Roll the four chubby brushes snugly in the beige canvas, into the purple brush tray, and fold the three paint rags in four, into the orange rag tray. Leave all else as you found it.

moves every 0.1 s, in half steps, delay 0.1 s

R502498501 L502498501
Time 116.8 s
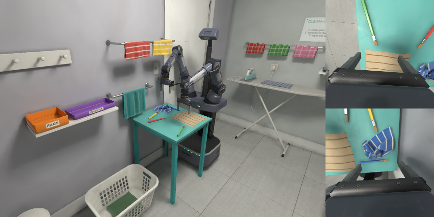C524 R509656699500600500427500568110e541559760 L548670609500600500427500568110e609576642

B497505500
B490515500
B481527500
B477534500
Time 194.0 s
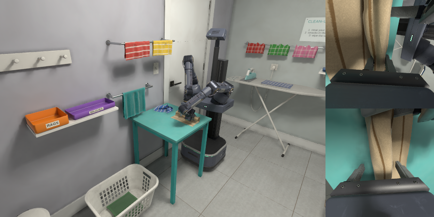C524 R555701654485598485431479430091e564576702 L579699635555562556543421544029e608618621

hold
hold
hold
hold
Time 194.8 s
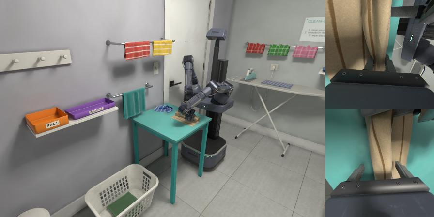C524 R555701654485598485431479430091e564576702 L579699635555562556543421544029e608618621

hold
hold
hold
hold
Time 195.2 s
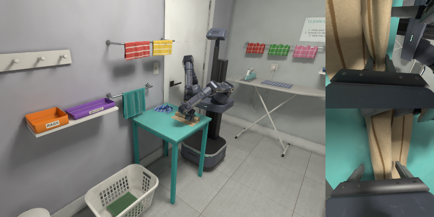C524 R555701654485598485431479430091e564576702 L579699635555562556543421544029e608618621

hold
hold
hold
hold
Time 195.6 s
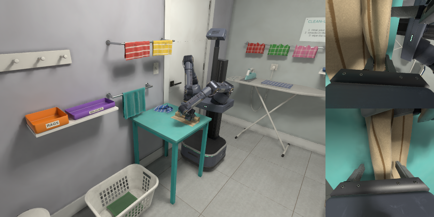C524 R555701654485598485431479430091e564576702 L579699635555562556543421544029e608618621

hold
hold
hold
hold
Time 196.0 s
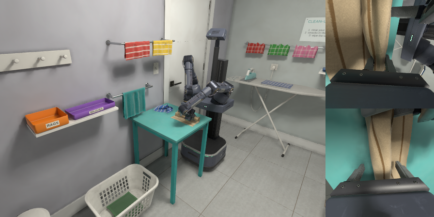C524 R555701654485598485431479430091e564576702 L579699635555562556543421544029e608618621

hold
hold
hold
hold
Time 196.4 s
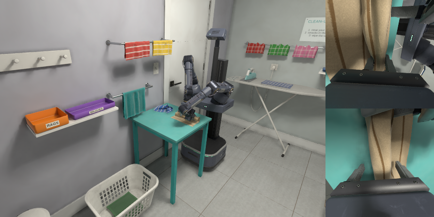C524 R555701654485598485431479430091e564576702 L579699635555562556543421544029e608618621

hold
hold
hold
hold
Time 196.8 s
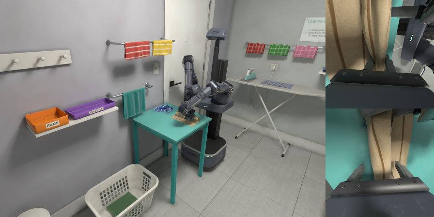C524 R555701654485598485431479430091e564576702 L579699635555562556543421544029e608618621

hold
hold
hold
hold
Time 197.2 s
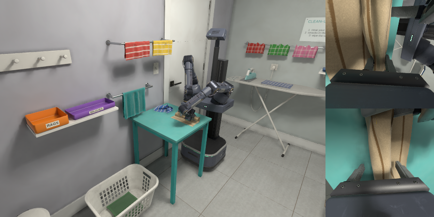C524 R555701654485598485431479430091e564576702 L579699635555562556543421544029e608618621

hold
hold
hold
hold
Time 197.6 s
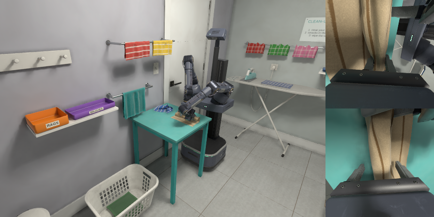C524 R555701654485598485431479430091e564576702 L579699635555562556543421544029e608618621

hold
hold
hold
hold
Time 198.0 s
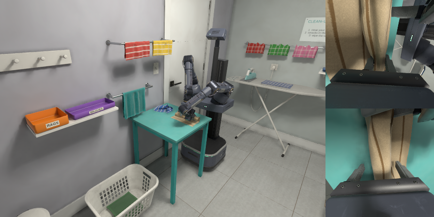C524 R555701654485598485431479430091e564576702 L579699635555562556543421544029e608618621

hold
hold
R495502496500500500497
R491502490
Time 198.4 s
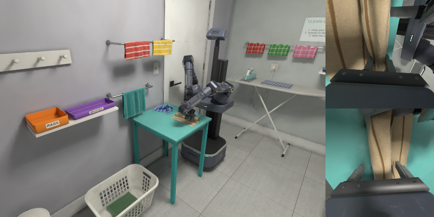C524 R555701654485598485431479430091e564576702 L579699635555562556543421544029e608618621

R492502492
R497500497
R498500499
R500500500500500500497
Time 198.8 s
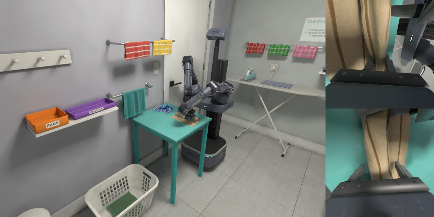C524 R554702652485598485431479430088e563577701 L579699635555562556543421544029e608618621

hold
R501502503500500500497
R503502503
R503502503500500500497
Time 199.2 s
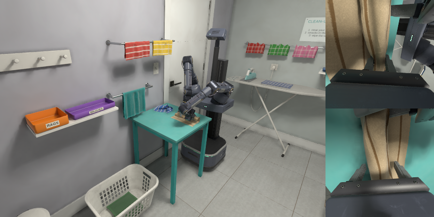C524 R554702652486598485431480430082e563577701 L579699635555562556543421544029e608618621

hold
R501498503500500500497
hold
R501500503499500502497
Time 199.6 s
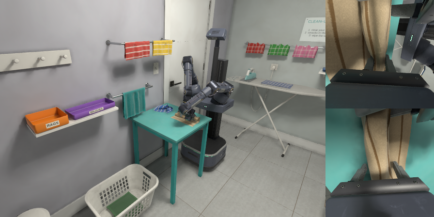C524 R554702653486598486431480430076e563577701 L579699635555562556543421544029e608618621

hold
R502498501500500500497
hold
R500498500498500499497
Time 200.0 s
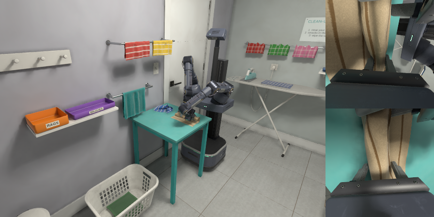C524 R554702653485598486431479430070e563577701 L579699635555562556543421544029e608618621

hold
R501500503500500500497
hold
R502498501500500500497
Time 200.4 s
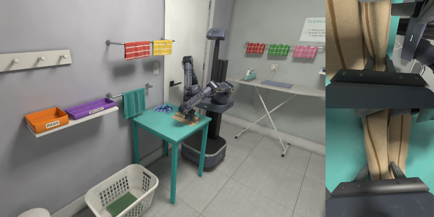C524 R554702653486598485431479430064e563577701 L579699635555562556543421544029e608618621

hold
R499498502500500500497
hold
R501500503500500500497
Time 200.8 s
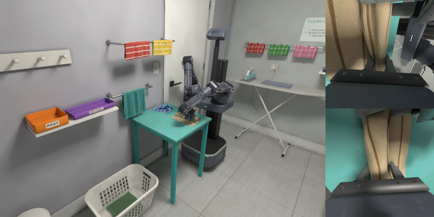C524 R554702653486598485431479430058e563577701 L579699635555562556543421544029e608618621

R502500501
R502500501500500500497
hold
R499498502500500500497
